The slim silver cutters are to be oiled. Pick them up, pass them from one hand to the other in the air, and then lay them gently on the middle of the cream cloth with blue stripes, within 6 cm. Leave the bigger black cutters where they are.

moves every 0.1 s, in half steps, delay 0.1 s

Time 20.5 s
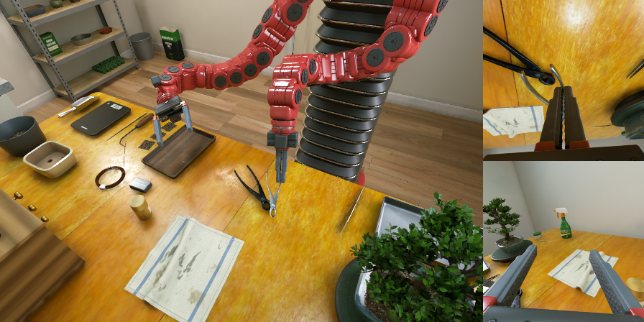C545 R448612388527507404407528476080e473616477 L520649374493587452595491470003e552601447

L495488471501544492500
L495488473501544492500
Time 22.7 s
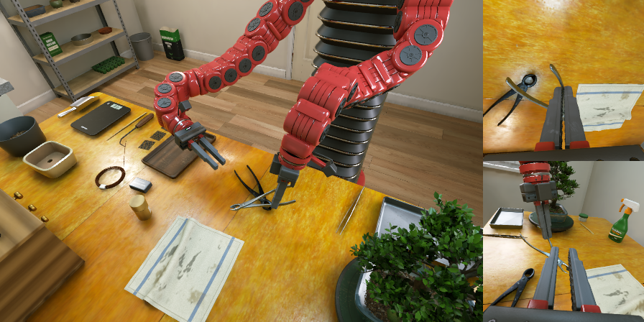C545 R480623369567524430429491430015e469604454 L512641349475596490474484405003e557587396

R562522466498472520500 L498488476503544494500e539442405
R564522464500474520500 L502490476503544492500e531434403
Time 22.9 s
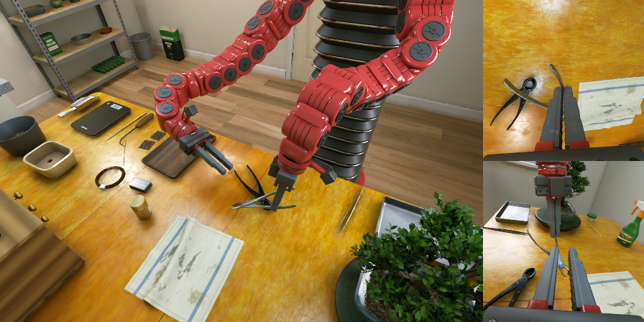C545 R485625366571527435436487424015e469602449 L512640346477597494461485409003e560584389

R570524461500474520500 L504490476503544492500
R572528461500478518500 L502488476503542492500
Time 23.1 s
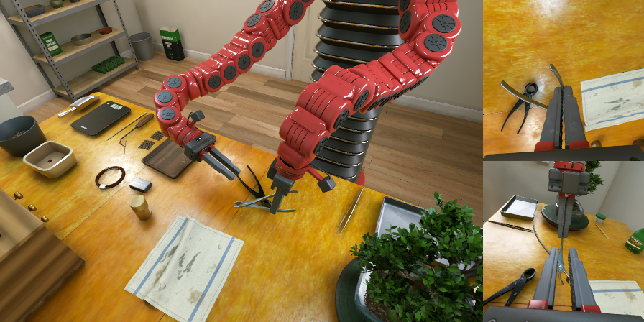C545 R490628363575531441443483419015e469598443 L511640344479598498448487415003e563578380

R568524462498482516500 L500486478503538494500
R559524468499488510500 L500486480503534494500
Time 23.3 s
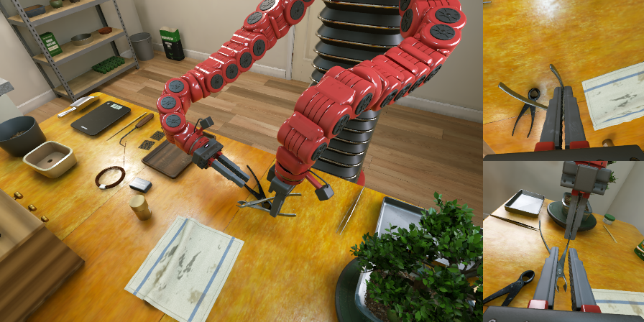C545 R496630359577535446450480416015e471595437 L512640342482598502437490423003e563572374

R546518476499494506500 L500488482500530496500
R532510483 L499488488500524496500
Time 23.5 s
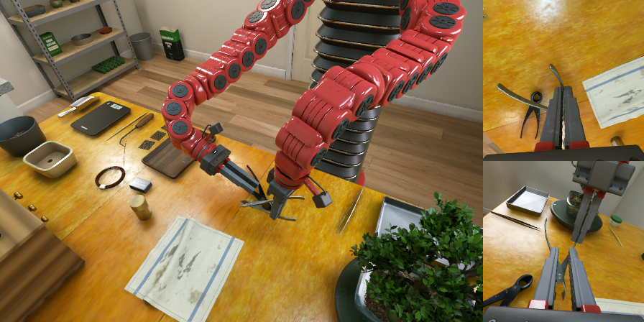C545 R502633356578537449454479414015e473593433 L512639340484599504430492430003e562567369

R519504492 L499492494500514498500
hold
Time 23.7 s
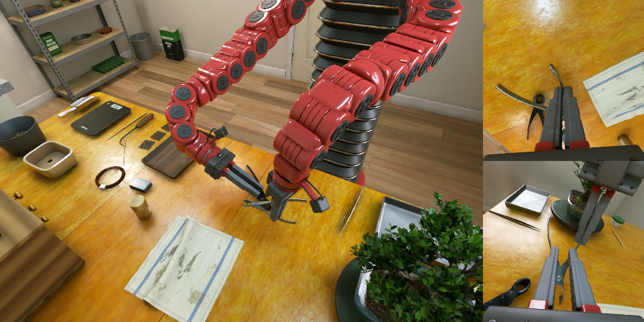C545 R504634354578538449454478414015e475593431 L511638339485599506425493435003e560563367

hold
hold
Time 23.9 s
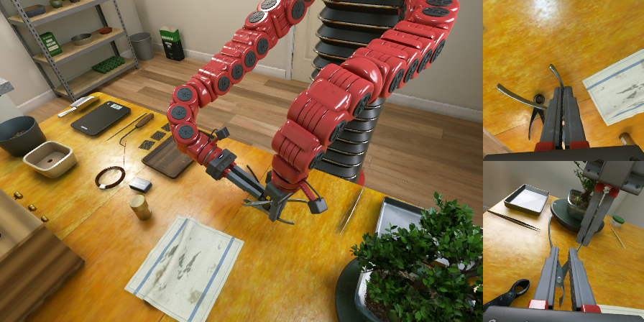C545 R504634354577538449454478414015e475593430 L511638338486599506424493436003e559561367

R504498502
hold
L504496504
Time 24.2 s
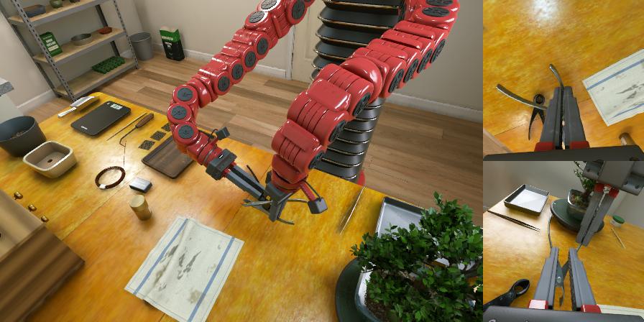C545 R504634354577538449454478414015e475594430 L511638338486599506424493436003e559561367

R504496504
L506498505
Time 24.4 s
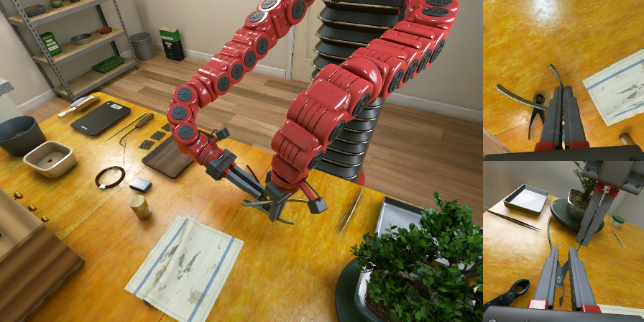C545 R504634354577538449454478414015e475593430 L511638338486599506424493436003e558561367

hold
hold
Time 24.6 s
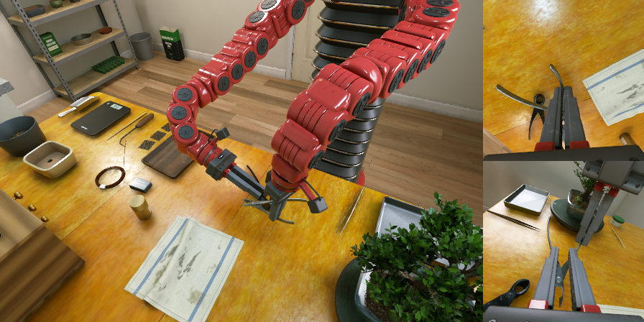C545 R504634354577538449454478414015e475594430 L511638339486599506424493436003e559561367

hold
hold
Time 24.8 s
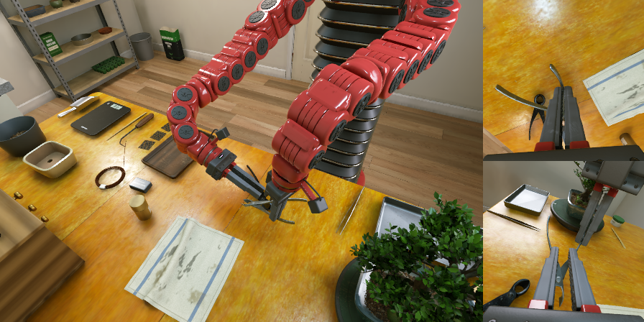C545 R504634354577538449454478414015e475594430 L511638339486599506424493436003e559562367

hold
hold
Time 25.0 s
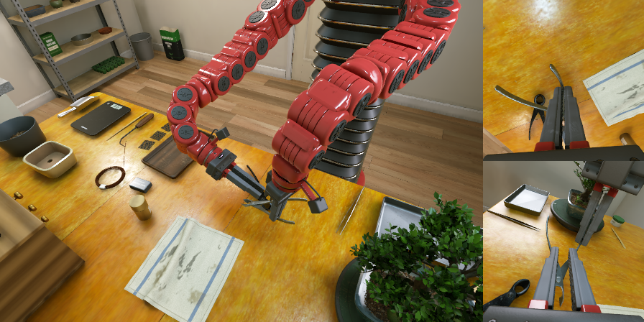C545 R504634354577538449454478414015e475594430 L511638339486599506424493436003e559562367

hold
hold
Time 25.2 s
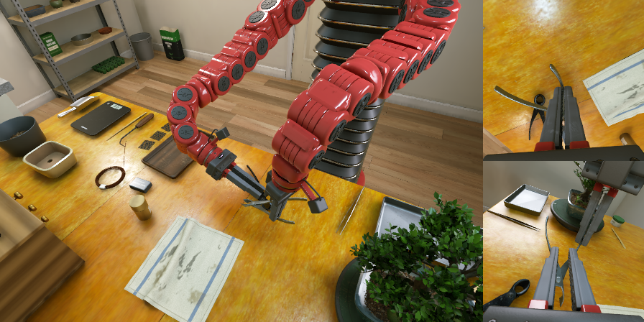C545 R504634354577538449454478414015e475594430 L511638339486599506424493436003e559562367

hold
hold
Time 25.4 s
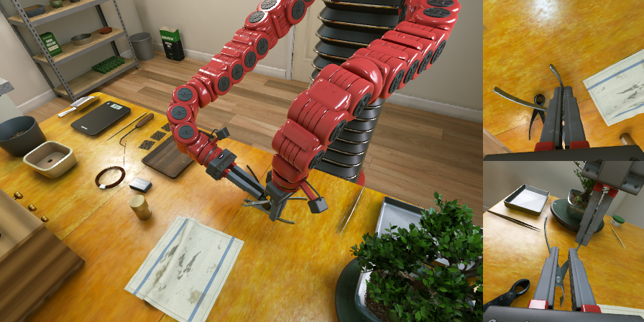C545 R504634354577538449454478414015e475594430 L511638339486599506424493436003e559562367

hold
hold
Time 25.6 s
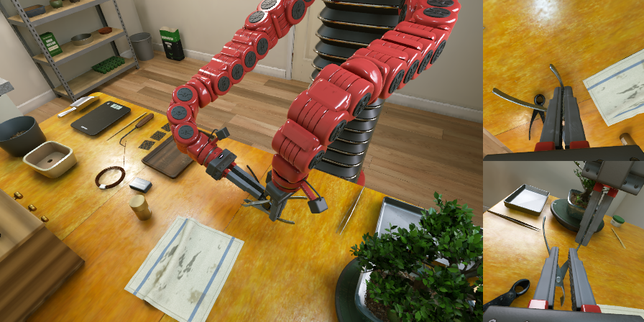C545 R504634354577538449454478414015e475594430 L511638339486599506424493436003e559562367

hold
hold
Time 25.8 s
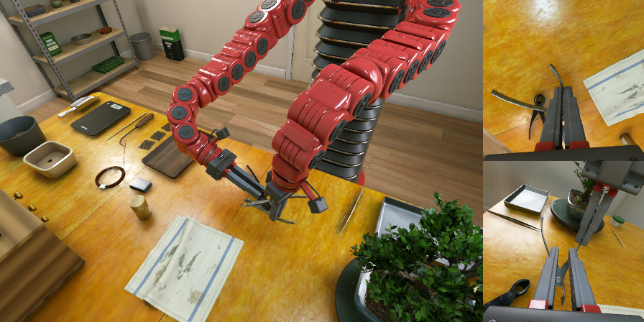C545 R504634354577538449454478414015e475594430 L511638339486599506424493436003e559562367

R507498507498496504500 L504496504500504502500
R511500513497490510500 L503498506500508502500
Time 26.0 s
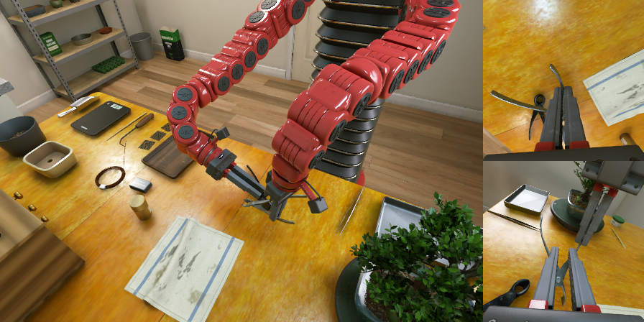C545 R504634354577538449454478414015e475594430 L511638339486599506424493436003e559562367

R518502522494482516500 L505498511500512504500
R521504528492476521500 L507500513500516504500
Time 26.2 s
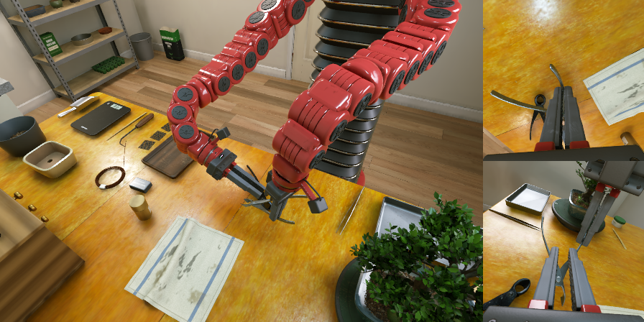C545 R505634354578539451456477413015e476594430 L511638339485599506423492437003e559562367

R525508533492472523500 L509500513499518506500
R525510535492470525500 L509500515501518506500
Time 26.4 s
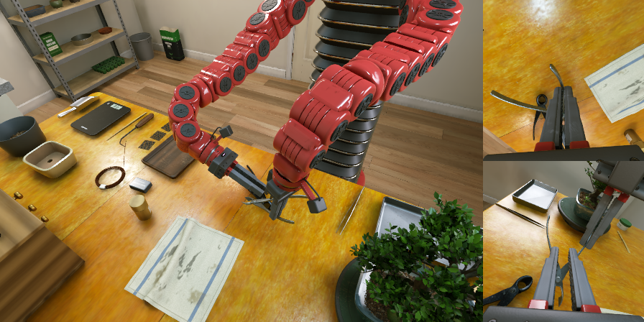C545 R506635356578542455464472411015e477594430 L512638340485599506420491441003e561563367

R519506528494476522500 L507500513502514504500
R516502522494482516500 L507500511502512504500e509500495
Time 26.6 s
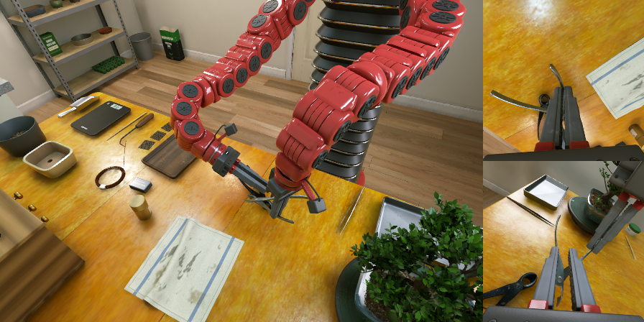C545 R509636359579547460474468409015e479595429 L512639341483598507417490445003e562565367

R509500513497490508500 Le504498496
hold
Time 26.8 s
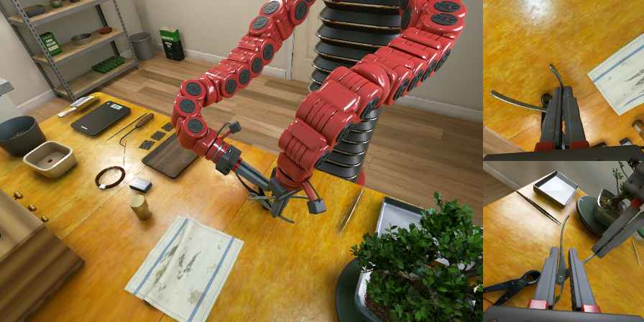C545 R510636361578551464481465408015e480596429 L512639342482598508415489449003e563565367

hold
hold
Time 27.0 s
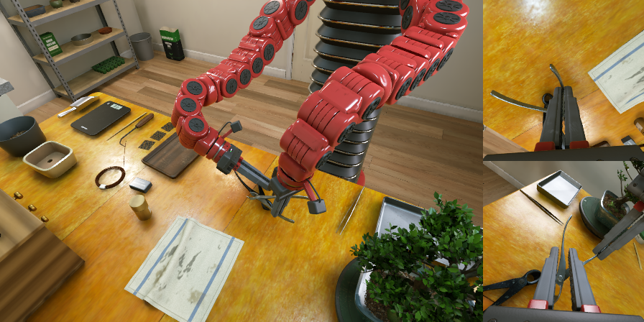C545 R510637362578552466484464408015e480595429 L513639342482598508414488450003e564565367

hold
hold
